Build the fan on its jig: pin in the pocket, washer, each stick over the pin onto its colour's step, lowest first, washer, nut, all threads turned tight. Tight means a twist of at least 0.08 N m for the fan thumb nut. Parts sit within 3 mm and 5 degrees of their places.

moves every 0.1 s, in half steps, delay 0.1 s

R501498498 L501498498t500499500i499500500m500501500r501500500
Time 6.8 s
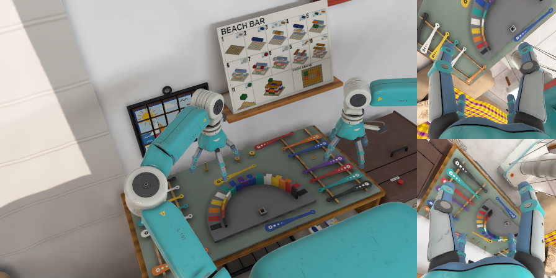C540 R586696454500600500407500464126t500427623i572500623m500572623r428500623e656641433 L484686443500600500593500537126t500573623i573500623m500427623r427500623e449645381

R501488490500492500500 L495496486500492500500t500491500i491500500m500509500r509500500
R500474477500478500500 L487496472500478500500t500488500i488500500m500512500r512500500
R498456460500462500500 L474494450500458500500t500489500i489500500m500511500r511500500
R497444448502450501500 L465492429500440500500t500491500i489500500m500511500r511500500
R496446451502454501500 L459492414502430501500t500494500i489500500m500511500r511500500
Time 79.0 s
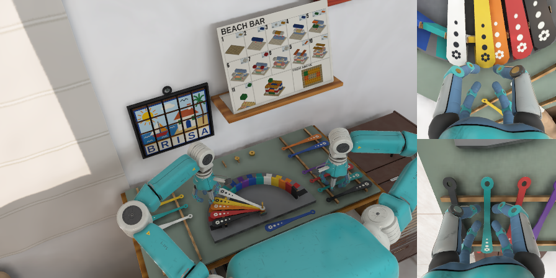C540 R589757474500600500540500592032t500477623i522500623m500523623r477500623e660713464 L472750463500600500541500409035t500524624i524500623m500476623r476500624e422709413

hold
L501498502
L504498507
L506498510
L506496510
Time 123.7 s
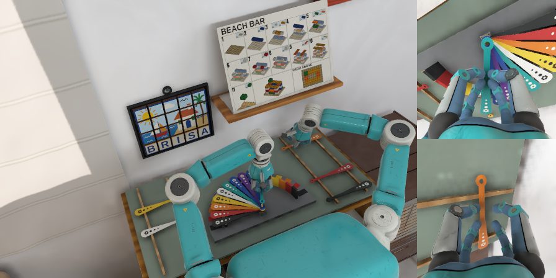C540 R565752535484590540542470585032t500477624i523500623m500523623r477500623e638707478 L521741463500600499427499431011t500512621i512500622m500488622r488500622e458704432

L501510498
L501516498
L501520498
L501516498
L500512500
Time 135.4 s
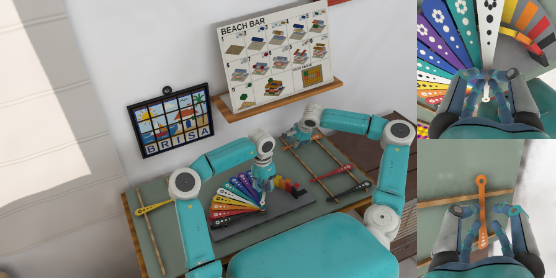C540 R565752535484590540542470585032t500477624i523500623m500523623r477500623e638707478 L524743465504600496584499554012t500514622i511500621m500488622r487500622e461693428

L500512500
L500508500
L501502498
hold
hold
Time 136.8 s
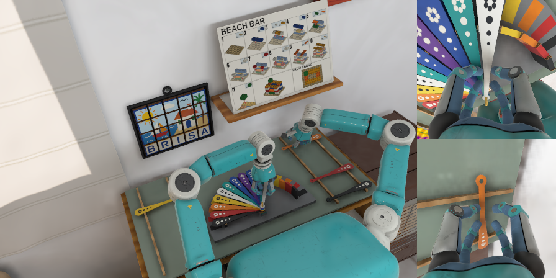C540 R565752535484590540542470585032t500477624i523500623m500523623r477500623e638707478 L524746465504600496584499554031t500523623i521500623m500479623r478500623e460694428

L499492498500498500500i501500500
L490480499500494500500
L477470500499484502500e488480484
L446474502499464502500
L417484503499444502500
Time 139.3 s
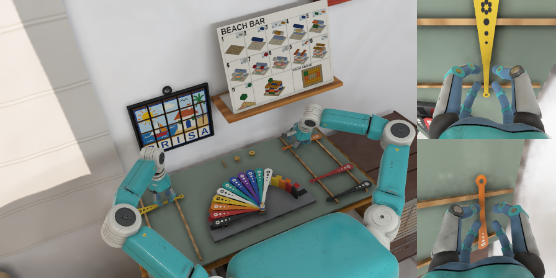C540 R565752535484590540542470585032t500477624i523500623m500523623r477500623e638707478 L430753469500600500408500539032t500523623i523500623m500477623r477500623e418695397

L502496499500502500500
hold
hold
L500496500
hold
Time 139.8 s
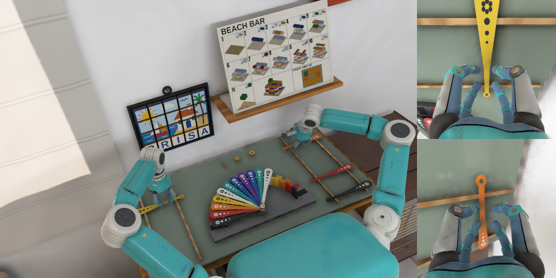C540 R565752535484590540542470585032t500477624i523500623m500523623r477500623e638707478 L430753469500600500408500540032t500523623i523500623m500477623r477500623e418695397

L501498498
L501506498
L501512498
L501516498
L501514498
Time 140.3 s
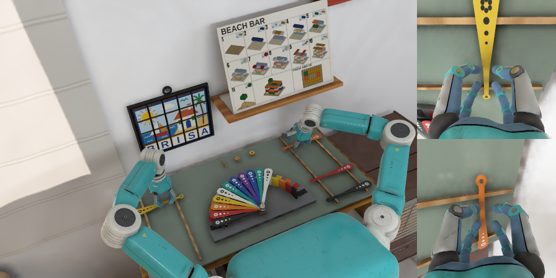C540 R565752535484590540542470585032t500477624i523500623m500523623r477500623e638707478 L430756469500600500408500540032t500523623i523500623m500477623r477500623e418696398

hold
L501500498
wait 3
Lt500495500i492500500m500508500r508500500
L500496500i490500500m500510500r510500500
Lt500495500i495500500m500505500r505500500
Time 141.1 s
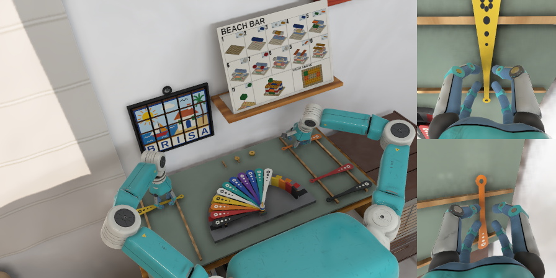C540 R565752535484590540542470585032t500477624i523500623m500523623r477500623e638707478 L430757469500600500408500540028t500521623i520500623m500480623r480500623e418696398

Lt500495500i495500500m500506500r505500500
Lt500498499i499500499m500501499r501500499
Lt500497498i493500497m500506497r507500497
Lt500496497i491500496m500508496r509500496
hold
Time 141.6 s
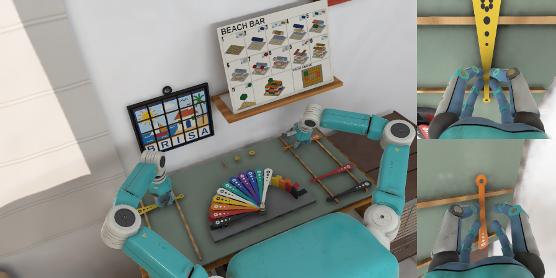C540 R565752535484590540542470585032t500477624i523500623m500523623r477500623e638707478 L430757469500600500408500540014t500515622i513500622m500487622r487500622e418696398

L501496498t500496499i493500497m500507497r508500497
L501490498t500496498i492500496m500508496r509500496
L502480499500502500500t500495498i491500495m500510495r510500495
L511470499500506500500t500494497i490500495m500511495r511500494
L536464497500524500500
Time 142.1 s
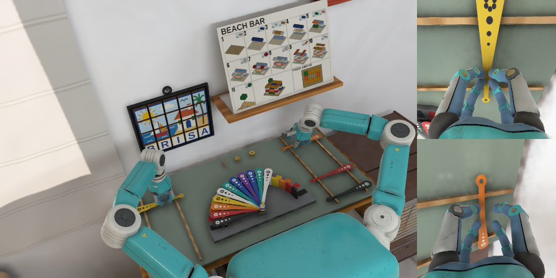C540 R565752535484590540542470585032t500477624i523500623m500523623r477500623e638707478 L431754469500600500409500542013t500514622i512500622m500488622r487500622e418695398

L563462498500544500500
L585468500500560500500
L597474501500568500500
L600480498500572500500e530486527
L600484498501572498500e534486530
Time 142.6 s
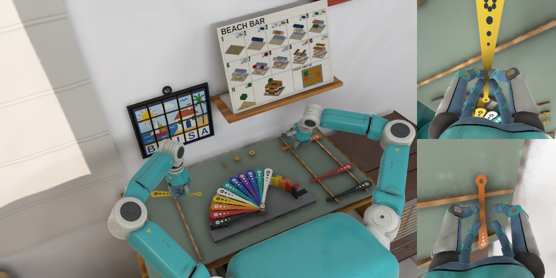C540 R565752535484590540542470585032t500477624i523500623m500523623r477500623e638707478 L453747470500600500445500583012t500514622i512500622m500488622r487500622e424691403

L602486498501570498500
L599488500500570500500
R501498498 L599488500500572500500
L599488500500572500500
L599488500500570500500
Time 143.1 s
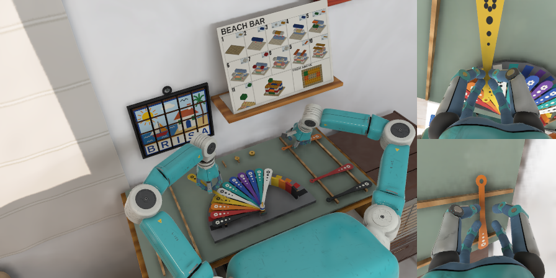C540 R565752535484590540542470585032t500477624i523500623m500523623r477500623e638707478 L480744470500600500509500600012t500514622i512500622m500488622r487500622e435690413

L599488500502570501500
L599488500502570499500
L601488500501570498500e567498534
L601490500500572500500e574500534
L599488500502570501500
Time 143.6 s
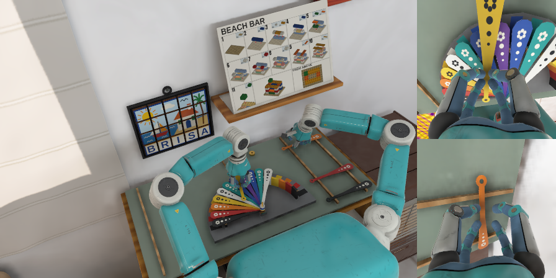C540 R565752535484590540542470585032t500477624i523500623m500523623r477500623e638707478 L508741471500600500569500573012t500514622i512500622m500488622r487500622e453690424

L591490499500564500500
L581490499500558500500
L561492498500544500500
L538494498502528501500
L519496499502514501500
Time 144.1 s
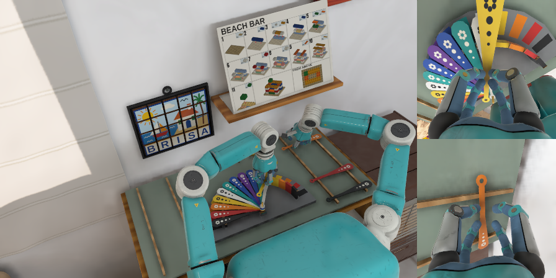C540 R565752535484590540542470585032t500477624i523500623m500523623r477500623e638707478 L526740471500600500594500534012t500514622i512500622m500488622r487500622e468693429

hold
hold
hold
hold
R500500500497500497500 L499500479499498498500
R498504499489500495500 L500502463495496497500
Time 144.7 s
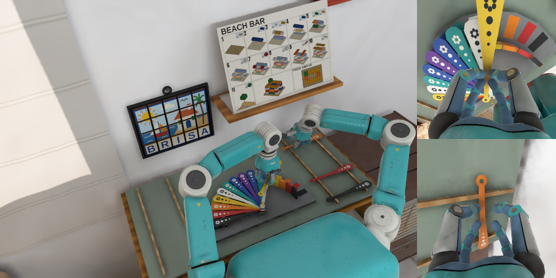C540 R565753535484591539542470586032t500477624i523500623m500523623r477500623e637707478 L527740470500600500595500532012t500514622i512500622m500488622r487500622e468692429

R498510501481500493500 L498500462495494497500
R499512502477502492500 L499500473497496497500
R500510500477502492500 L500502485
R498508499479500492500 L502504494
R500504500485500494500 L502506499
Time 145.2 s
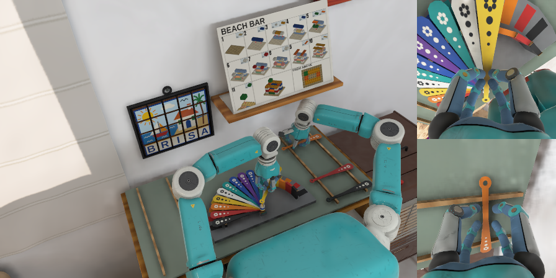C540 R564756535492597521541484590032t500477624i523500623m500523623r477500623e629709482 L527741464503600498594498535012t500514622i512500622m500488622r487500622e464692428

R500500500490500497500 L501510498
R500498500494500498500 L501512498
L501514498
L501512498
R501496498 L501508498
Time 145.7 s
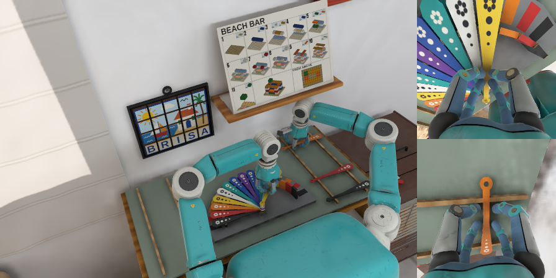C540 R564757535494598516541488591032t500477624i523500623m500523623r477500623e627709483 L527745464503600497594499535012t500514622i512500622m500488622r487500622e463694429

hold
R501496498
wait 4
L501496498498502499500
L501498498
hold
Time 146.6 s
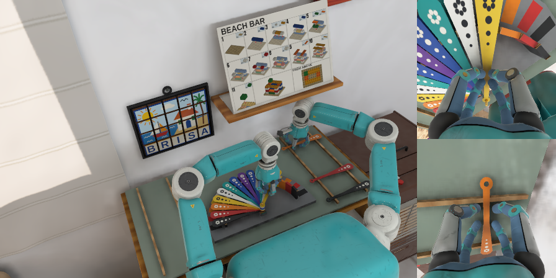C540 R564756535493598516541488591032t500477624i523500623m500523623r477500623e627709483 L527745464503600497594498534012t500514621i512500622m500488622r487500622e463694429

hold
hold
hold
L501498498
hold
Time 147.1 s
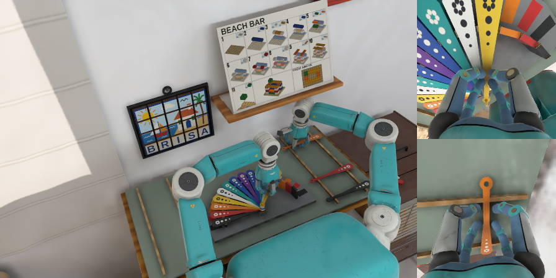C540 R564756535493598516541488591032t500477624i523500623m500523623r477500623e627709483 L527746464503600497594498534012t500514621i512500622m500488622r487500622e463694429

hold
Rt500502499r501500500
Rt500506499i491500500m500492500r509500500 Lt500497498i493500496m500507496r508500495
R501496498i490500500m500490500r510500500 Lt500505500i503500499m500497499r498500499
Ri495500500m500496500r505500500 Lt500513502i514500501m500486501r487500501
Rt500504501i495500500m500495500r505500500 Lt500515502i517500502m500483502r484500501
Rt500504501r501500500 Li516500502m500483502r484500502
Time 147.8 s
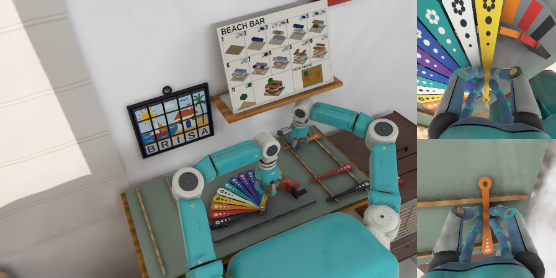C540 R564756535494598516541488591020t500483623i516500623m500516623r484500623e627709483 L527746464503600497594498534030t500523623i520500622m500480622r479500623e463694429

Rt500504500 Li511500501m500490501r491500500
Rt500502498i495500497m500496498r505500497 L501496498i508500501m500494500r497500500
R500498500502498501500t500505496i490500494m500491495r511500494 L499492498i507500501m500498500
R502496499506500502500t500507495i487500492m500488493r514500493 L490480497m500501500
R502494499512500503500t500504498i494500497m500494497r507500497 L475468493i501500500m500501500
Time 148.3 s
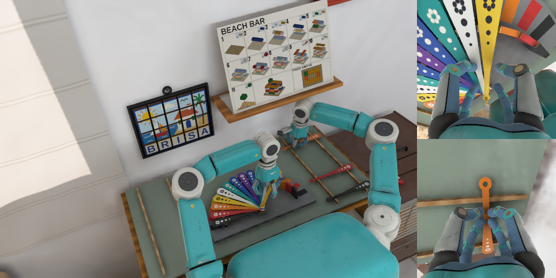C540 R564756535493598518540486590013t500487621i512500622m500513622r489500621e628709483 L526744463503600497594498534046t500529623i532500623m500470623r471500623e463694429

R501490496519500507500i493500497m500493497r506500498 L442470487i498500500
R500486492523500508500t500502499i492500496m500492496r507500497 L413480479
R494480478523498508500t500503498i491500495m500491495r508500496 L397490477502500501500e407494459
R486472459519494507500t500504498i489500494m500490494r510500495e532484480 L393494476
R476464436511488505500m500489494e520474480 L391500473
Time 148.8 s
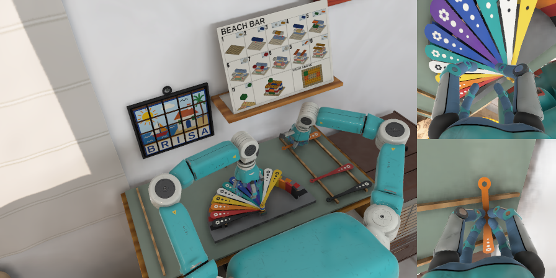C540 R563752531486593535540473587012t500488621i512500622m500513622r489500621e636707479 L504740458503600498594498534045t500529623i530500623m500471623r471500623e442692419

R463462420504486501500 L393502474499500502500
R457464414496486499500 L393502476501500502500
R453466413492484498500 L395502476501500502500
R453468413491482495500 L393504474
R451472412491482495500 L393504474501500502500e440514430
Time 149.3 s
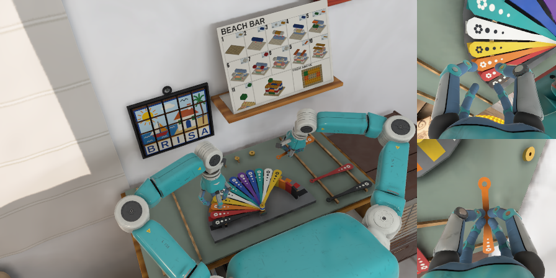C540 R552744508482593531526475593012t500488621i512500622m500513622r489500621e633700477 L474741451502600498594499534045t500529623i530500623m500471623r471500623e421697403

R451476412491482495500 L395504476e447512428
R451480410491482494500 L395504474
R449484410491482494500 L393504476
R448490409491480494500 L395504476501500502500
R449492410493480494500e440478501 L403502476
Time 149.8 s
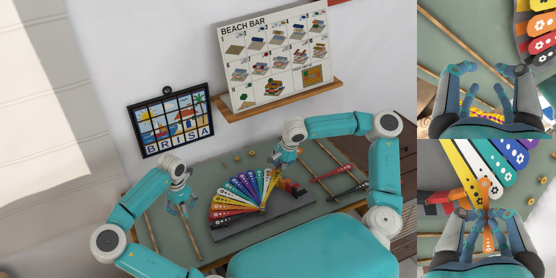C540 R539740483483597520509481598012t500488621i512500622m500513622r489500621e620695478 L445743445501600500594499534045t500529623i530500623m500471623r471500623e408701383

R451494410493480494500e438478498 L413500479
R454494417493480494500e438482498 L434500484
R459496429493482494500e443486497 L457500489
R471498447495488497500 L479500494
R481496464496492499500
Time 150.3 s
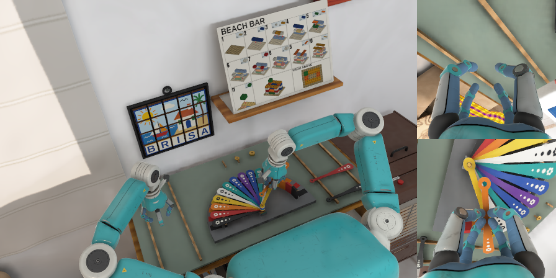C540 R528739463486598513492486599012t500488621i512500622m500513622r489500621e605690477 L429744441501600500594499534045t500529623i530500623m500471623r471500623e405704374

R493496481 L502496499
hold
hold
R500498500
hold
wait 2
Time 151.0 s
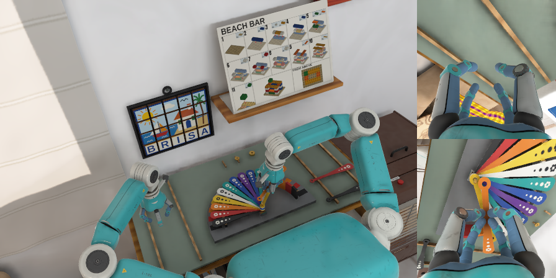C540 R527739461486598511490487599012t500488621i512500622m500513622r489500621e604690477 L430744441500600500594500534045t500529623i530500623m500471623r471500623e405704374

R506498491499502498500
R512500487495506495500
R510500486495508495500
R507500489497506497500
R504502493
R503504497
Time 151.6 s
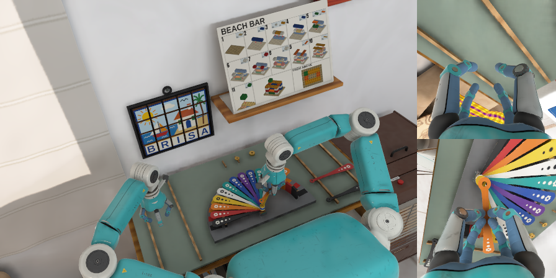C540 R529740458490599509494490599012t500488621i512500622m500513622r489500621e603690477 L430744441500600500594500534045t500529623i530500623m500471623r471500623e405704374

R502508499
R501510498
R501512498
R501514498
R501512498
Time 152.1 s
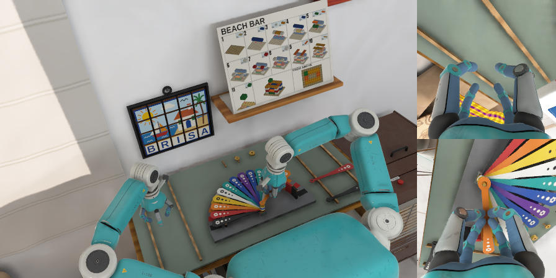C540 R529743458490599509494491599012t500488621i512500622m500513622r489500621e603691478 L430744441500600500594500534045t500529623i530500623m500471623r471500623e405704374

R501508498
hold
R500504500
hold
hold
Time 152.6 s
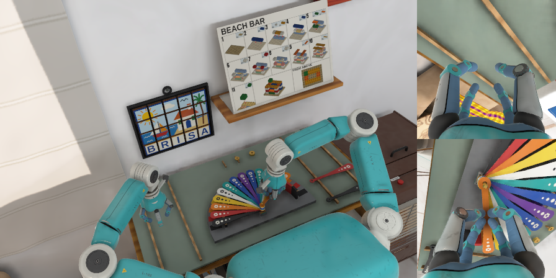C540 R529745458490599509494491599011t500488621i512500622m500513622r489500621e603692478 L430744441500600500594500534045t500529623i530500623m500471623r471500623e405704374

hold
Rm500490494
Rt500499500i496500497m500496497r503500498
Rt500493502i505500500m500505500r494500501
Rt500490502i511500501m500509501r489500502
Rt500489503i512500502m500511502r487500502
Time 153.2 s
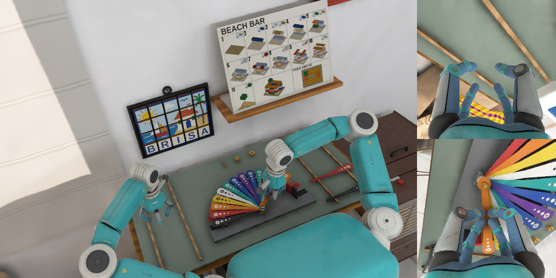C540 R529745458490599509494491599019t500483622i515500622m500516622r486500622e603692478 L430744441500600500594500534045t500529623i530500623m500471623r471500623e405704374

Rm500508501
R501494498t500497501i504500501r496500501
R502492499r499500500
R508482502t500501500
R517470507498504499500m500500501
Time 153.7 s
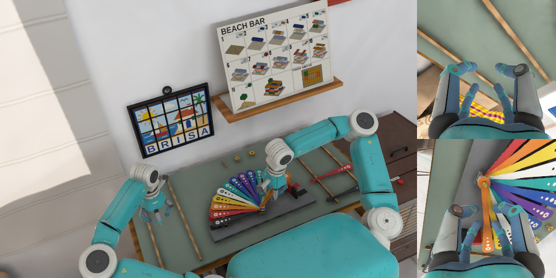C540 R529744458490599509494491599033t500477624i523500623m500523623r477500623e604691478 L429744441500600500594500534045t500529623i530500623m500471623r471500623e405704374

R542470520496510499500m500499500
R566476532494514498500e572500494
R582486541493518496500e585506492
R586492542493520496500e587514490
R588500542493520496500e586520488
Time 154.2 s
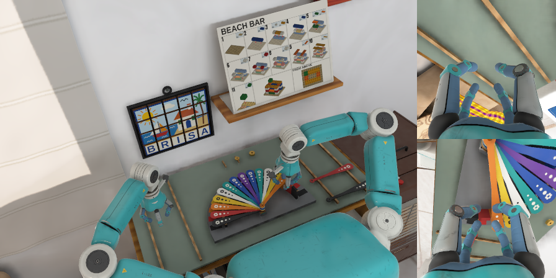C540 R546739467493600504508496600032t500478624i523500623m500523623r477500623e623692476 L429744441501600500594500534045t500529623i530500623m500471623r471500623e405704374

R588506542495520497500e583522483
R586514542495520495500e576522479
R582522541495520495500
R581530538497520495500
R579536538497520495500
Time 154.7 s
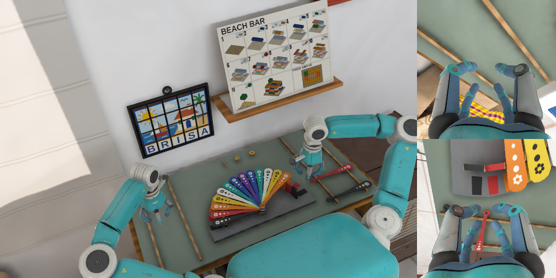C540 R569744479496600501526500596032t500478624i523500623m500523623r477500623e643699471 L430744441500600500594500534045t500529623i530500623m500471623r471500623e405704374

R570536533499520496500
R557532528499518496500
R542522520501512496500
R528514512501508498500
R514506504
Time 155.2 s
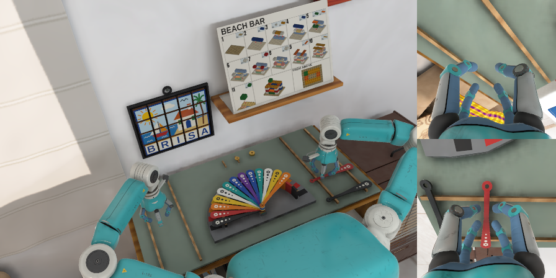C540 R583752486499600500540500592032t500478624i523500623m500523623r477500623e653704466 L430744441500600500594500534045t500529623i530500623m500471623r471500623e405704374

hold
hold
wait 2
R502506501
R502514501
R502516499
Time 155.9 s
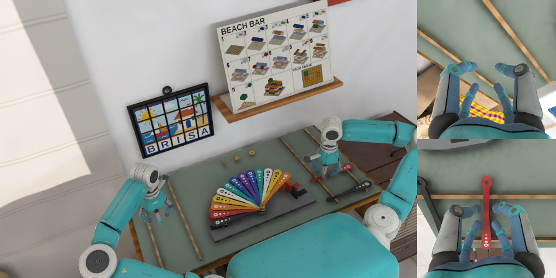C540 R584754487500600500540500592032t500478624i523500623m500523623r477500623e654705466 L430744441500600500594500534045t500529623i530500623m500471623r471500623e405704374

R501514498
R501508498
hold
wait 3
Rt500506500i494500500m500495500r505500500
hold
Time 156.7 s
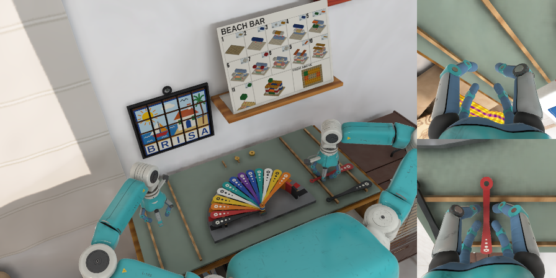C540 R584757487499600500540500592030t500478624i523500624m500522623r478500623e654706466 L430744441500600500594500534045t500529623i530500623m500471623r471500623e405704374

Rt500506500m500495500r505500500
Rt500506500i494500500m500495500r505500500
Ri495500500m500495500r505500500
Rt500502499i498500499m500498499r502500499
Rt500504497i493500496m500494497r506500497
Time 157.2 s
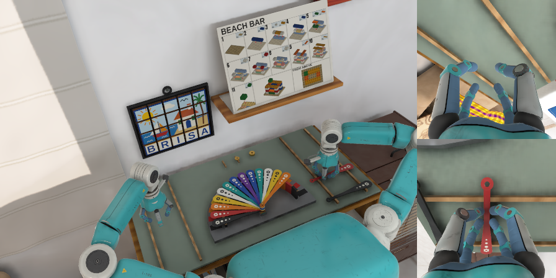C540 R584756487499600500540500592017t500486624i516500624m500516623r485500623e654706466 L430744441500600500594500534045t500529623i530500623m500471623r471500623e405704374

Rt500508495i489500493m500490494r509500494
R501496498t500505497i492500496m500494497r506500497
R501492498t500504499m500495498r505500498
R501482498t500504498i493500497m500494497r507500497
R495470495t500505497i491500496m500492496r508500496
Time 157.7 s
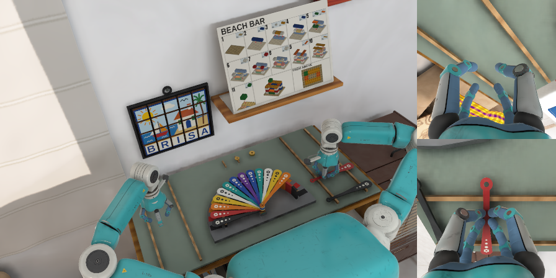C540 R584755487500600500540500592011t500489622i513500622m500513621r487500622e654705466 L430744441500600500594500534045t500529623i530500623m500471623r471500623e405704374

R481456487499496502500t500506497i490500495m500491496r509500495e487480503
R465446476498492506500
R446444463496490507500
R433448455497488505500
R422460450499486504500
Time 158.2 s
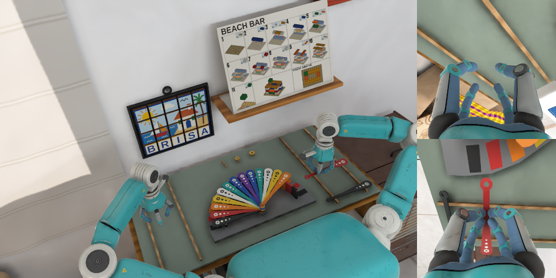C540 R573742479496600498533504594010t500489622i512500622m500512621r487500622e646700469 L430744441500600500594500534045t500529623i530500623m500471623r471500623e405704374

R417474445499486502500e429470527
R416486442500486500500e419470526
R414492442502484499500e411472524
R414496442503484497500e404472520
R415498444503486497500
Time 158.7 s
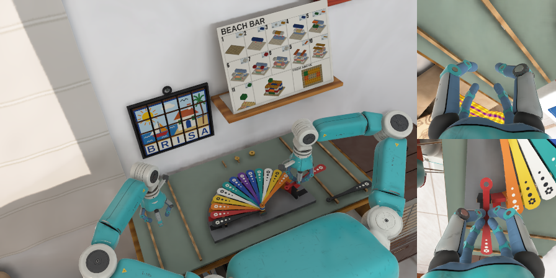C540 R550739464498600499520502598010t500489622i512500622m500512621r487500622e623692476 L430744441500600500594500534045t500529623i530500623m500471623r471500623e405704374

R423498448501486496500
R434498453501488498500
R451498466501492498500
R469498477502494501500
R485496488
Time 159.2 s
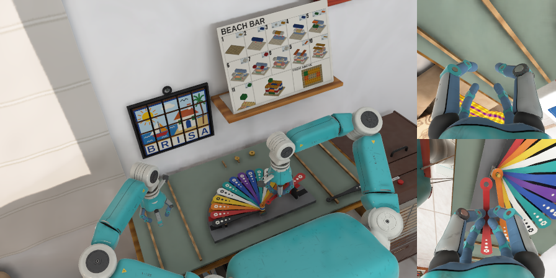C540 R534739453500600500510500599010t500489622i512500622m500512621r487500622e604689477 L429744441500600500594500534045t500529623i530500623m500471623r471500623e405704374

hold
hold
hold
hold
R494500509496500499500
R486502515494500500500
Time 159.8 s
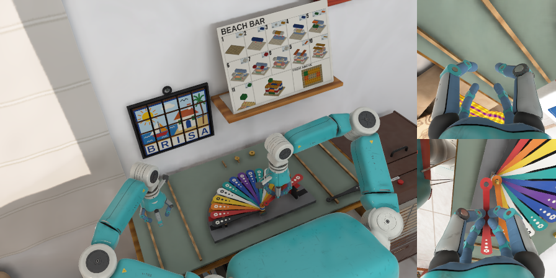C540 R533739453500600499510501600010t500489622i512500622m500512621r487500622e603689477 L430744441500600500594500534045t500529623i530500623m500471623r471500623e405704374

R486502515
R491500512498500501500e496502501
R495502505
R498504499
R501506498
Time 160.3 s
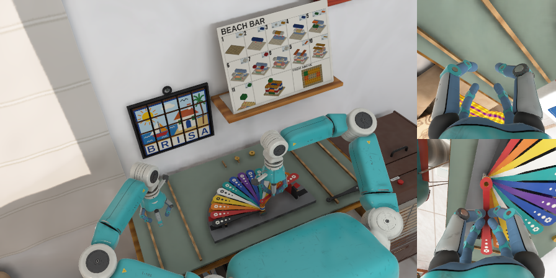C540 R530741456499600496510504599010t500489622i512500622m500512621r487500622e601690477 L430744441500600500594500534045t500529623i530500623m500471623r471500623e405704374

R502508499
R502508499
R501508498
R501506498
R501506498
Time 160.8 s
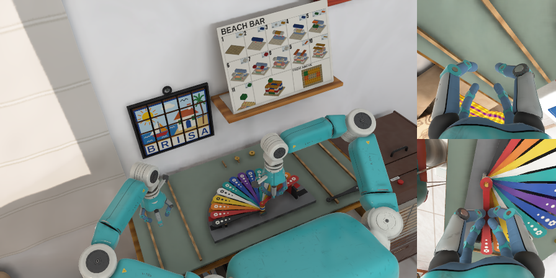C540 R531743456499600496510504599010t500489622i512500622m500512621r487500622e601691478 L430744441500600500594500534045t500529623i530500623m500471623r471500623e405704374

hold
R500500500
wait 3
Rt500505497i492500496m500493496r508500496
Rt500498500i499500499m500500499r501500499
Rt500491501i507500501m500507501r493500501
